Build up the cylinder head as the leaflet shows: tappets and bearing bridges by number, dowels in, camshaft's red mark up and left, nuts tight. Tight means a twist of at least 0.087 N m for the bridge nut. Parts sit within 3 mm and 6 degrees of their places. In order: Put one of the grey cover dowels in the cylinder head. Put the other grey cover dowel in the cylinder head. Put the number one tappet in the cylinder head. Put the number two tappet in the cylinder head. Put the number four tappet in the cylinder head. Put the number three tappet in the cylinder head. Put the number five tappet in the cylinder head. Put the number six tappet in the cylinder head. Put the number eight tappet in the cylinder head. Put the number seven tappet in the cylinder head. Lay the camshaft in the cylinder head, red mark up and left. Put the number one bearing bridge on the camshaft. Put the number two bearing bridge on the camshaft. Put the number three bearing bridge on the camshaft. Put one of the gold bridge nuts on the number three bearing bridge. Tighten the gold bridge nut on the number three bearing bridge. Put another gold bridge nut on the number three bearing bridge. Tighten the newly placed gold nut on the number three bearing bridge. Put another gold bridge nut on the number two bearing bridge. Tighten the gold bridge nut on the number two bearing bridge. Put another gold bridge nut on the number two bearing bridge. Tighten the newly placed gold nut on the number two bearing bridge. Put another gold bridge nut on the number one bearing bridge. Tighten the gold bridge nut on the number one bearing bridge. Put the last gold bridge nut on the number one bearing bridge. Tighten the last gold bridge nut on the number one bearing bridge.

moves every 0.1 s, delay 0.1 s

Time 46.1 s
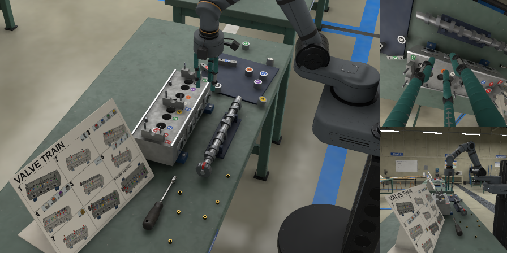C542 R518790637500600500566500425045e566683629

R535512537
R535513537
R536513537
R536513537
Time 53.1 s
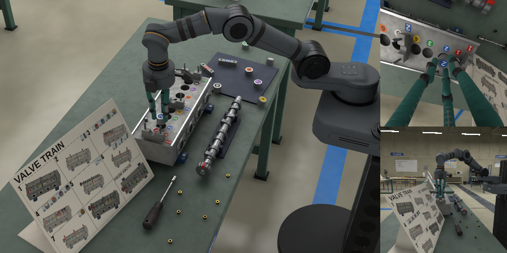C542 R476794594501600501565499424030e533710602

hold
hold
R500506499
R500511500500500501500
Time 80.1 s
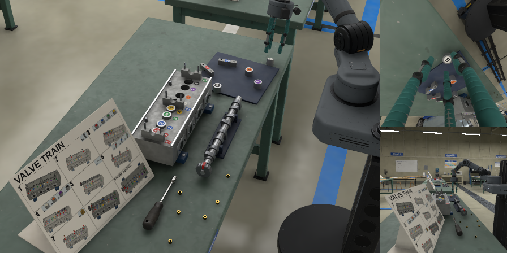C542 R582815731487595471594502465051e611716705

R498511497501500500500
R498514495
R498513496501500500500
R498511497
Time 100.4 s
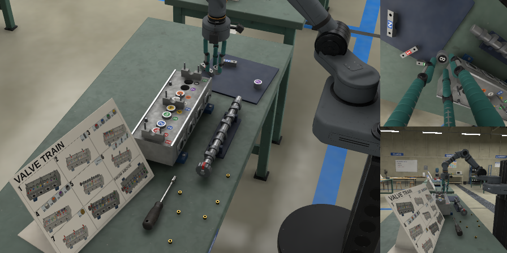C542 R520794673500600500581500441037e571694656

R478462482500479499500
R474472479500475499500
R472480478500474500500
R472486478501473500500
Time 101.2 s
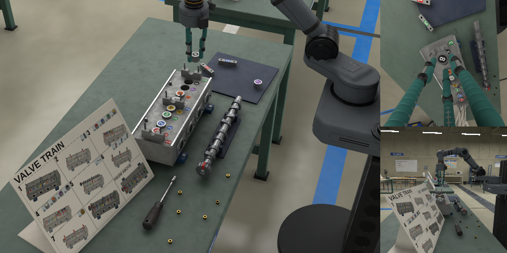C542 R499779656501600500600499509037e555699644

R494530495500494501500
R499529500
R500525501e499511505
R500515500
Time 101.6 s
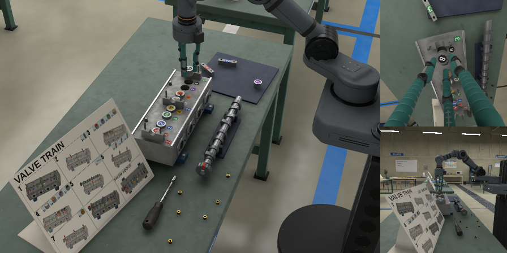C542 R496790654501600501598499519037e552702644

hold
hold
hold
R500506501499500500500
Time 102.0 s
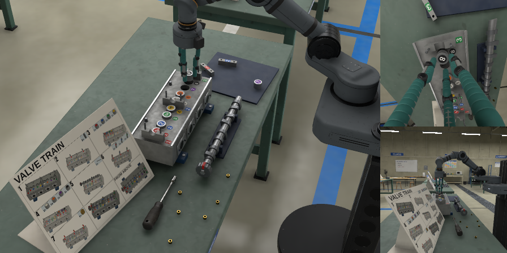C542 R496794654501600500598499519037e552704645

R500511501498500501500
R500511501
R501509500
R500510499
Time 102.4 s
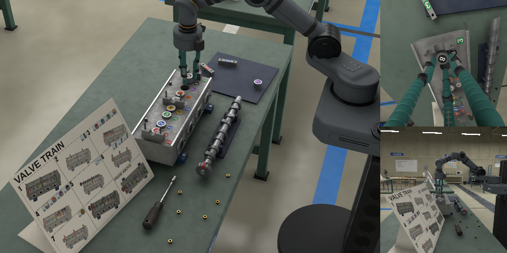C542 R496798654500600498598500519037e552706647

R500511499
R500507500
hold
hold
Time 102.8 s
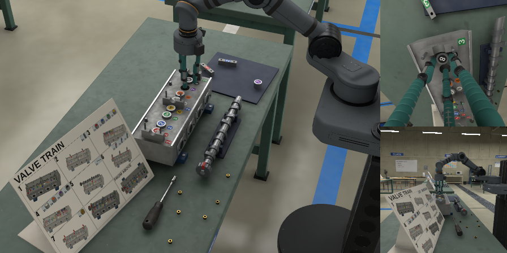C542 R496801654500600499598500519037e551707647

R500501500500500500510
R500501500500500500507
R500500500
hold
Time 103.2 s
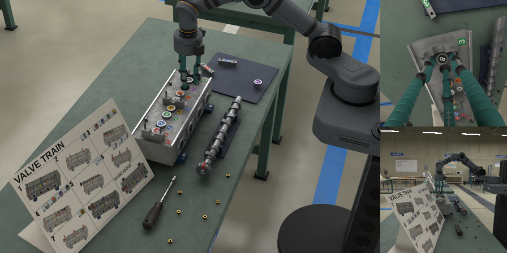C542 R496802654500600499598500519044e551707647

R500490501
R500473501
R506462502500501500500
R517461505500502499500
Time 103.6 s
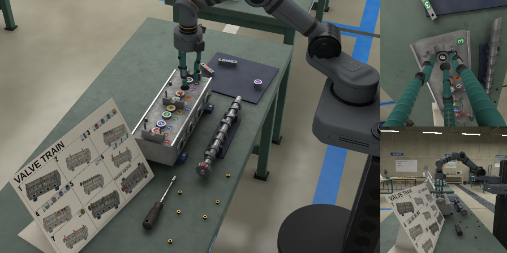C542 R497794654499600499598501519044e554702646

R530471512500503499500
R542486518500504499500
R548500519500505499500
R547510518500505499500
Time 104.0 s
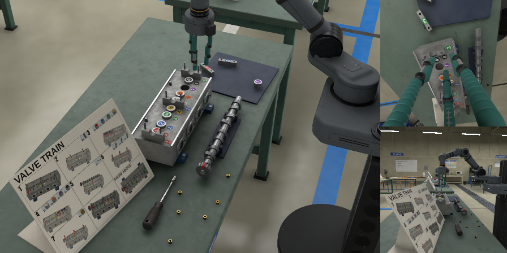C542 R511784660500600499599501513044e569693650

R545517518500505499503
R545521518500505499500
R545522518500505499500
R544523517500505499500
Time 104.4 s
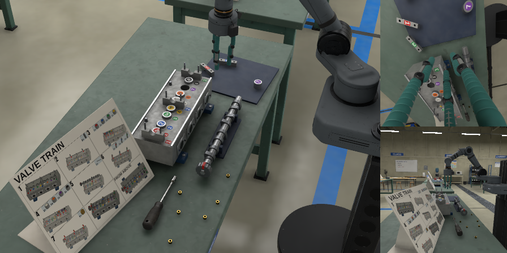C542 R531792669500600500600500506047e582689655

R543524516500504500500
R543524517500504500500
R543524517500505499500
R542524517500505499500e520505514
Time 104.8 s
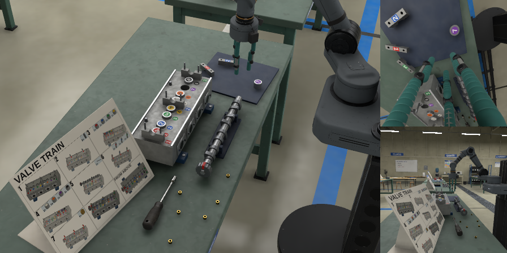C542 R548801676500600500600500500047e590688659

R536523514500504500500
R526520510500503500500
R514515505
R504507502
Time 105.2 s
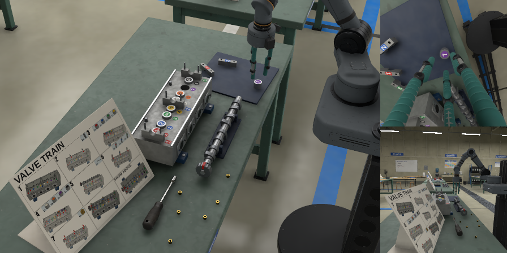C542 R564812682500600500600500493047e596692666

hold
hold
R500500500
R500506500
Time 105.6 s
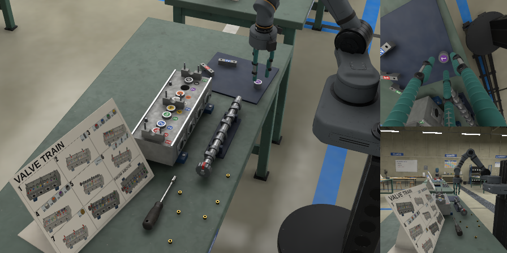C542 R565813683500600500600500493047e596692666

R500516500
R500520500
R500517500
R501510500
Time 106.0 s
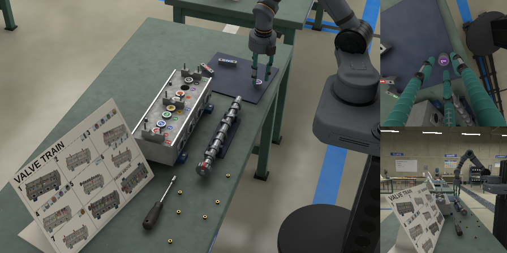C542 R565820683501600500600499493047e592696668

R501504500
hold
hold
R500500500500500500477
hold
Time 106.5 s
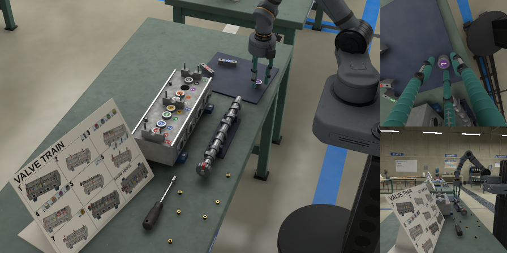C542 R565822683500600500600500493047e591697669

hold
hold
hold
hold
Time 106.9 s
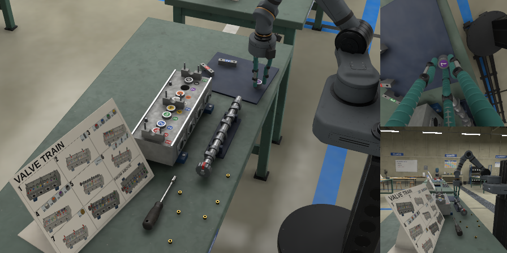C542 R565822683500600500600500493031e591697669

hold
R500500500500500500492
hold
hold
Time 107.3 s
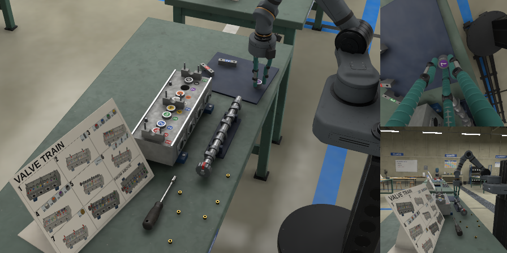C542 R565822683500600500600500493030e591697669

hold
hold
R497483499
R492466496
R482461490
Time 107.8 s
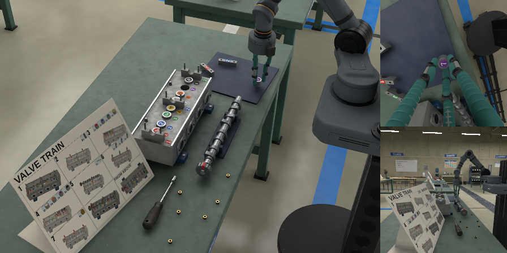C542 R563814682500600500600500493030e594692666

R471464486
R462468484
R459471482
R459472480500501500500
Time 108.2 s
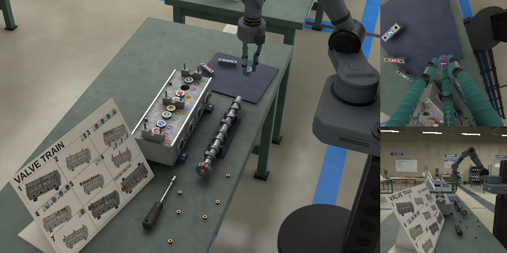C542 R549800675501600500600499493030e591688659

R459472480
R459472481
R458473481
R457474480
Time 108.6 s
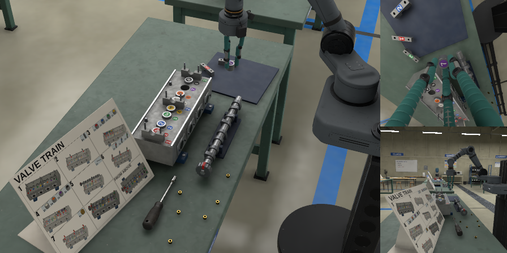C542 R531787666501600500600499492030e582688653

R457475480
R456477480
R455483479500501500500
R455497479
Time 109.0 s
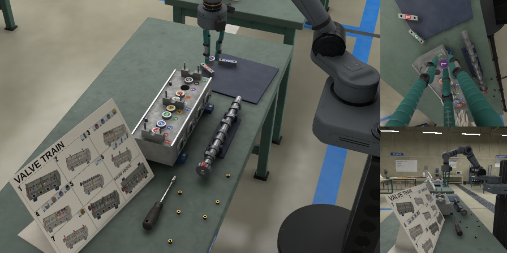C542 R512777657501600500600499491030e568691647

R456511479
R462525483
R471533487
R483533492
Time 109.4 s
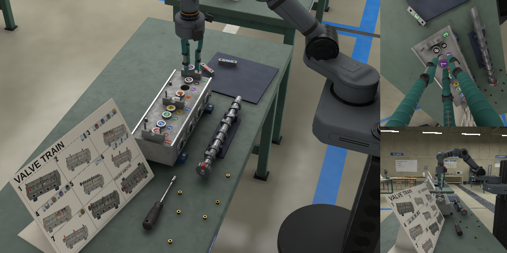C542 R496787649502600500600498491030e552701642

R492526497
R498515500
R500505500
hold
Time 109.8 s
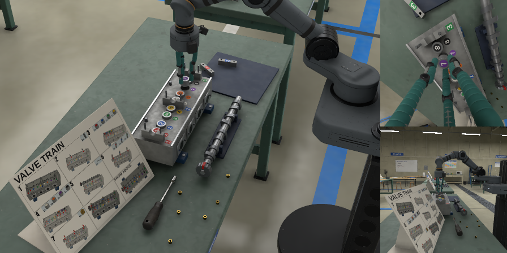C542 R494794648501600500600499491030e550704642

hold
R500506500
R500512501500500501500
R500512500e502506503
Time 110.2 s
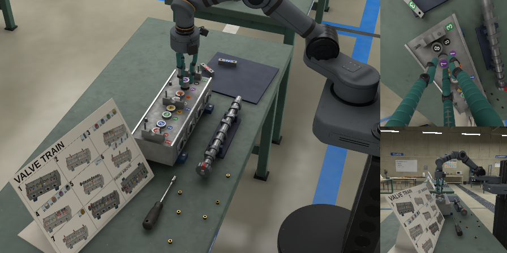C542 R494797648500600500600500491030e550705642

R500509500
R500509500
R500510500499500500500
R500507500
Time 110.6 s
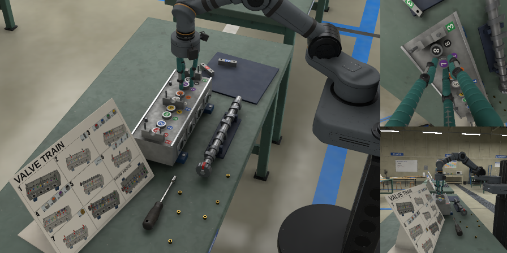C542 R494801648500600499600500491030e550707643

hold
hold
R500501500500500500510
R500501500500500500505
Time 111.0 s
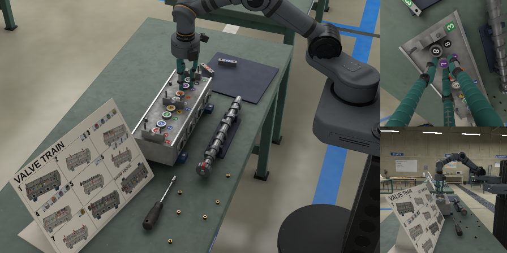C542 R494801648500600499600500491030e550707643

hold
hold
R503494499501502499500
R509483497502505499500
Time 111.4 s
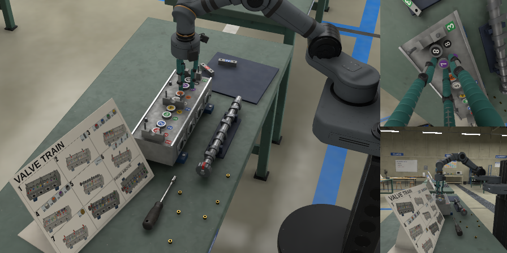C542 R495801648500600500599500490035e550707643

R517477493504508498520
R526479490506511496500
R530485488507514496500
R530491488507515496500
